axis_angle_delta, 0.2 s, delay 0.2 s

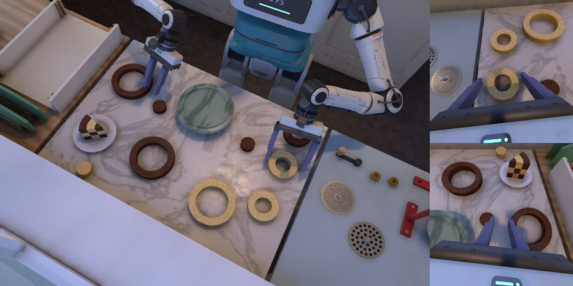R 433 -315 932, 50 -17 -85, -33 -94 0, 39. L 502 213 912, 54 4 -84, 6 -100 0, 111. Base. Camera 980 111 1914, -40 -13 -91, -39 92 4

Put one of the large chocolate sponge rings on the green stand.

right position: -0.1 -4.4 -1.8; rotation: 0.01 0.00 -1.00 7.0
left position: 0.0 0.0 0.0
base: 0.0 0.0 0.0
